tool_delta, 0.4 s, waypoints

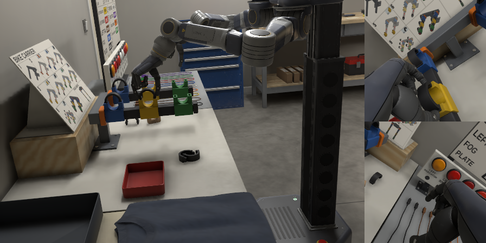R -81 340 1753, -19 98 -9, -98 -19 -6, 49, tips 15 3 124, 15 90 126, 6 44 74, -10 40 66, -21 40 59. L -153 344 1272, 0 100 0, 100 0 6, 36, tips 15 -10 124, 15 -77 125, 7 -44 69, -10 -41 62, -21 -40 56. Base. Camera 560, -3 34 94, 100 8 0

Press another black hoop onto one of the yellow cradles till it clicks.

R501500500500501500501t500500500i500500500m500500499r500500500l500500500 L499500508499499500485t501494501i501506500m500500501r500501501l500500500 B500500500
